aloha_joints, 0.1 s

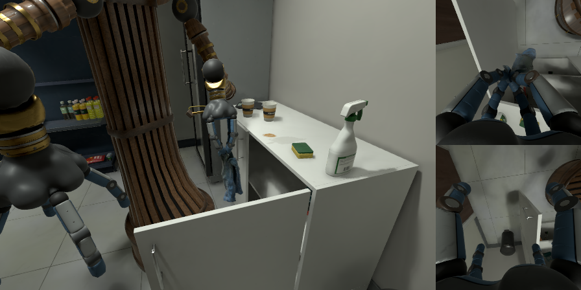R joints 87 67 -93 98 66 -91 -78, 560 -600 975, 0 0 -100, 0 100 0, 195, tips 0 -110 179, 109 0 179, 0 109 179, -109 0 179. L joints 32 25 -82 116 19 -98 61, 543 -83 931, 28 -19 -94, -96 -4 -27, 5, tips 0 13 179, 13 0 180, 0 -12 180, -13 0 179. Torso joints 473. Camera 967 -645 1282, -57 70 -43, 79 61 -5
[0.554, 0.444, -1.439, 2.017, 0.330, -1.715, 1.065, 0.03, 0.000, 0.013, 0.179, 0.013, 0.000, 0.180, 0.000, -0.012, 0.180, -0.013, 0.000, 0.179, 1.514, 1.161, -1.619, 1.718, 1.157, -1.586, -1.358, 1.00, 0.000, -0.110, 0.179, 0.109, 0.000, 0.179, 0.000, 0.109, 0.179, -0.109, 0.000, 0.179, 0.473]

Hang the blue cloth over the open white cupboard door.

[0.388, 0.468, -1.335, 1.926, 0.325, -1.634, 1.188, 0.00, 0.000, -0.016, 0.160, -0.025, 0.000, 0.149, 0.000, 0.028, 0.148, 0.027, 0.000, 0.149, 1.516, 1.161, -1.618, 1.718, 1.158, -1.585, -1.360, 1.00, 0.000, -0.110, 0.179, 0.109, 0.000, 0.179, 0.000, 0.109, 0.179, -0.109, 0.000, 0.179, 0.473]
